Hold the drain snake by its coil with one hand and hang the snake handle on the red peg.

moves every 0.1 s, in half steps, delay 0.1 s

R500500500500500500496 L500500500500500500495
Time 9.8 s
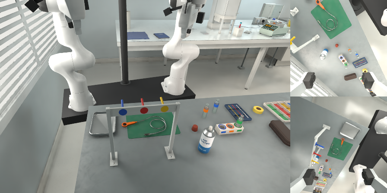C535 R444537394504600499448503585080e395528494 L541551440495600498541504591080e561528554

R498510501 L498508501501512502500
R499524502501502498492 L498520501501532502490
R498538507505504494500 L496532499503554503500
R498550509504504493496 L494544500506570505495
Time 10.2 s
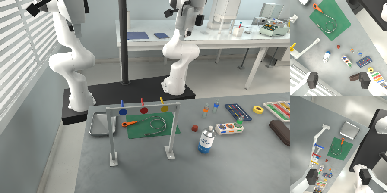C535 R444542395506600501449502586072e394528496 L541554440493600501561504579070e562528554

R501562510504506493500 L491552498507582504500
R503572516506506492495 L489556499507590504494
R505578517507506489500 L491556498509592503500
R508578519505506488496 L490556501511592501495
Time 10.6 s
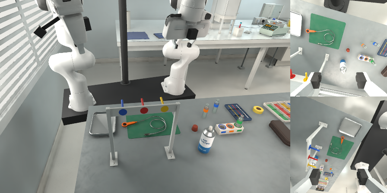C535 R445558398513599505453502588063e391528503 L539567440494599512597503523059e562528550

R510578520505506488500 L487556500510592499500
R513578521505508490496 L485558498508592498495
R516578520505508490500 L487558498507592496500
R519578522505506490496 L487558498507592494495
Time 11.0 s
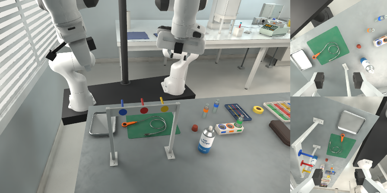C535 R448575402521598508459502591055e389529508 L536579439507598519588503453049e561529545

R519578523505506490500 L484558496506592492500
R521576523505506490496 L484558496504592493495
R524574524503506491500 L484558494503590491500
R526576524503506491495 L482560495501592489495
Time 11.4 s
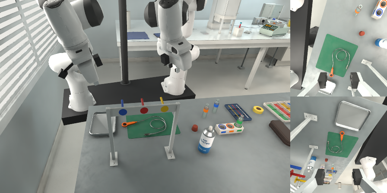C535 R452592407528595510463501593047e388529511 L533592438524596512535503406039e559529544

R526576524503504491500 L479562494499592490500
R528574523503504491496 L479562494498592492495
R530574523503504491500 L479562492496592493500
R530574523502506491500 L477564492494592493497
